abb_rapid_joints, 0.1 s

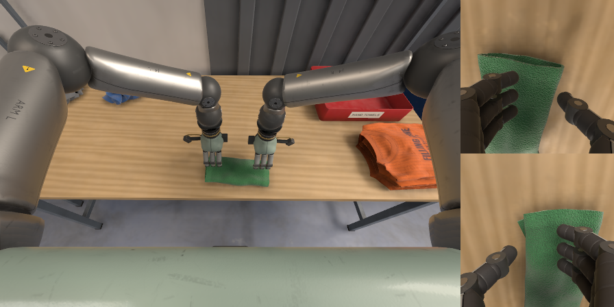R joints 96 23 -120 99 -61 1 -15, 504 -118 870, 0 0 -100, -100 0 0, 46, tips 0 -33 145, 23 31 147, 0 31 147, -23 31 147. L joints 96 14 -121 92 -61 5 -12, 514 63 869, -1 0 -100, 100 -1 -1, 45, tips 0 33 145, 23 -30 146, 0 -30 147, -23 -30 146. Torso joints 782. Base. Head 0 57. Camera 126 0 1495, 54 0 -84, 0 -100 0
T_ROB_R: MoveAbsJ [96.0,23.0,-120.4,99.1,-61.3,0.9,-14.8], vmax, fine, tool0;
T_ROB_R: g_MoveTo 46.5;
T_ROB_R: Set_thumb [0.0,-33.2,144.9];
T_ROB_R: Set_index [23.0,31.2,146.7];
T_ROB_R: Set_middle [0.0,31.0,146.8];
T_ROB_R: Set_ring [-23.0,31.2,146.9];
T_ROB_L: MoveAbsJ [95.9,13.6,-120.6,92.3,-60.9,4.6,-12.3], vmax, fine, tool0;
T_ROB_L: g_MoveTo 45.4;
T_ROB_L: Set_thumb [0.0,33.0,145.0];
T_ROB_L: Set_index [23.0,-29.8,146.4];
T_ROB_L: Set_middle [0.0,-30.2,146.7];
T_ROB_L: Set_ring [-23.0,-30.4,146.4];
Set_torso [782.3];
Set_base [0.0,0.0,0.0];
Set_head [0.0,57.3];

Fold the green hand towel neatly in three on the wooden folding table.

T_ROB_R: MoveAbsJ [94.4,21.4,-122.2,97.8,-59.0,-0.3,-14.5], vmax, fine, tool0;
T_ROB_R: g_MoveTo 43.1;
T_ROB_R: Set_thumb [0.0,-30.0,144.8];
T_ROB_R: Set_index [23.0,29.1,146.2];
T_ROB_R: Set_middle [0.0,28.9,146.3];
T_ROB_R: Set_ring [-23.0,29.1,146.4];
T_ROB_L: MoveAbsJ [93.6,12.1,-121.4,89.8,-59.5,3.5,-13.0], vmax, fine, tool0;
T_ROB_L: g_MoveTo 41.4;
T_ROB_L: Set_thumb [0.0,29.3,145.0];
T_ROB_L: Set_index [23.0,-26.9,146.4];
T_ROB_L: Set_middle [0.0,-28.1,146.7];
T_ROB_L: Set_ring [-23.0,-28.4,146.4];
Set_torso [783.1];
Set_base [0.0,-0.1,0.0];
